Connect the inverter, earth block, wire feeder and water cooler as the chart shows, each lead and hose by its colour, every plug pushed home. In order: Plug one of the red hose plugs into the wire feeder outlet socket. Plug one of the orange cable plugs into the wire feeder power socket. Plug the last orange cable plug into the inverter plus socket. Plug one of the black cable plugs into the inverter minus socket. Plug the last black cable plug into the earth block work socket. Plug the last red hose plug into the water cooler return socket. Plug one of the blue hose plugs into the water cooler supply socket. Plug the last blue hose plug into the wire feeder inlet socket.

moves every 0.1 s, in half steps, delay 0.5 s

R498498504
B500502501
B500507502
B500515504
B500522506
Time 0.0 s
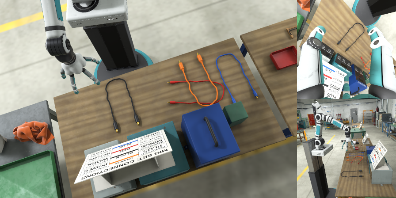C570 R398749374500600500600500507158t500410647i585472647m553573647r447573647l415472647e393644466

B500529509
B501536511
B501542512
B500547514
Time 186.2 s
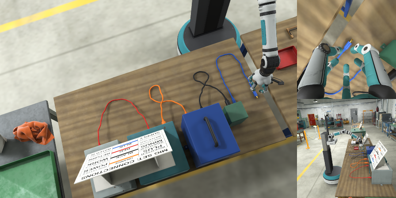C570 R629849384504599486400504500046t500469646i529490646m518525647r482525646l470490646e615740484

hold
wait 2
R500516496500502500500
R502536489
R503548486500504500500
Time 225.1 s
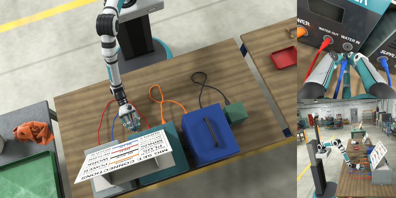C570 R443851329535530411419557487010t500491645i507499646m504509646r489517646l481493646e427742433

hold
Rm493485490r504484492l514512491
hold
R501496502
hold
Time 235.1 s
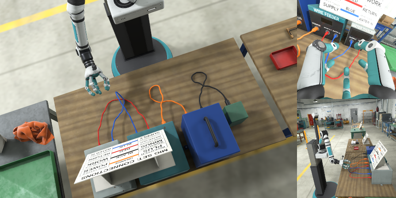C570 R400817379535533412418556489074t500455647i543486647m526536647r474536647l457486646e402703468

done
